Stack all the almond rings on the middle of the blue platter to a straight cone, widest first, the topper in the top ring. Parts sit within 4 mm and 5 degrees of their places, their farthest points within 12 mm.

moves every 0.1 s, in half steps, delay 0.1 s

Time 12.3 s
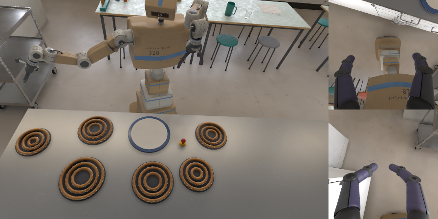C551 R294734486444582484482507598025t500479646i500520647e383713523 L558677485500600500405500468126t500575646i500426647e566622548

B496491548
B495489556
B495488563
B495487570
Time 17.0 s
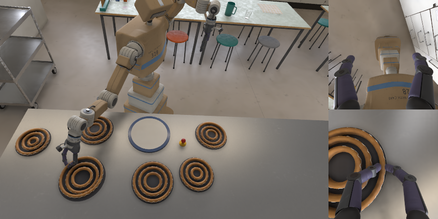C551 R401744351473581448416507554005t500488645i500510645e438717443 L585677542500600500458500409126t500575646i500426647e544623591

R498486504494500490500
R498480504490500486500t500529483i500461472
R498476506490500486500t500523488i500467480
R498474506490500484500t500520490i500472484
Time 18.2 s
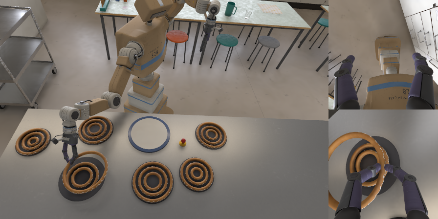C551 R413729350500578437413532539005t500488646i500509645e447713438 L585677542500600500458500409126t500575646i500426647e544622591

R600486488500468498500
R588496489500470498500
R568506493498478498500
R540506497498486498500
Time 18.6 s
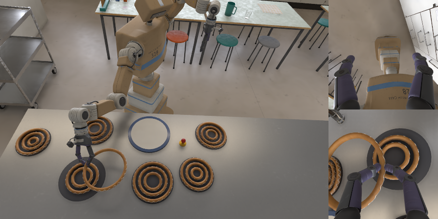C551 R432728347513578439407532520005t500488646i500509645e455712436 L585677542500600500458500409126t500575646i500426647e544622591

hold
R502496504
hold
hold
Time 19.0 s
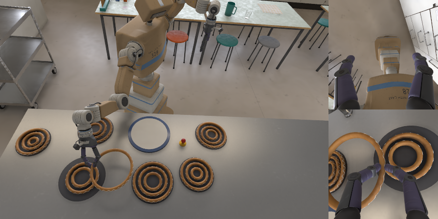C551 R436729346516577439407532516005t500488646i500509645e456713436 L585677542500600500458500409126t500575646i500426647e544622591

R498490502 L498492504e500496498
R498478502e498478498 L498480504e500482500
R498462504e500464500 L498466506e500468498
R500452506e502454498 L496454504e498460498
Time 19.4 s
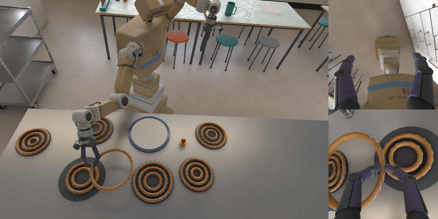C551 R436726346517577439407532516005t500488646i500509645e456709436 L585674542500600501458500409126t500575646i500426647e544618592

R500442504e500446496 L496444504498500500500e496458498
R500442504e500446496 L496442504e496458496
R498448504e498448498 L496448504e496460496
R500454504e500452498 L496452504500500498500e496458496
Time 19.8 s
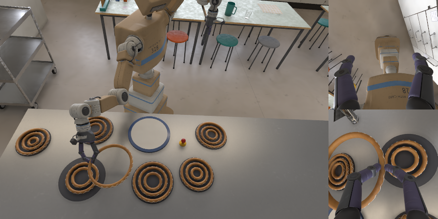C551 R436715346517577439407532516005t500488646i500509645e456698435 L585663542500600500458500409126t500575646i500426647e543608593

R500454502e500452498 L496452506e496460496
R500454504e500450498 L496452506e498460494
R498452504e498450498 L498452504e500460494
R500452504e498450498 L498452504e500460496
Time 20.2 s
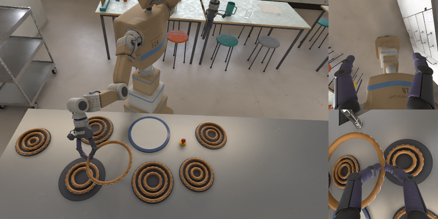C551 R436706346516577439407532516005t500488646i500509645e457688435 L584653542501600500458500409126t500575646i500426647e542598593

R500456504e500450498 L498456506e500458498
R500470504e502458498 L498470506e502464498
R500484504e502474498 L498486504e502482496
L498494504498500500500e502498494
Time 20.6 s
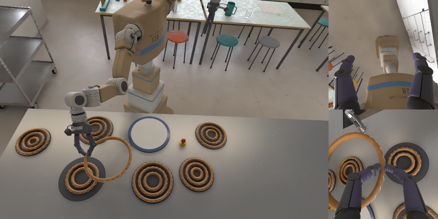C551 R436699346517577439407532516005t500488646i500509645e457680435 L584646542501600500458500409126t500575646i500426647e543590594

L498498504
hold
hold
R518502512500504500500
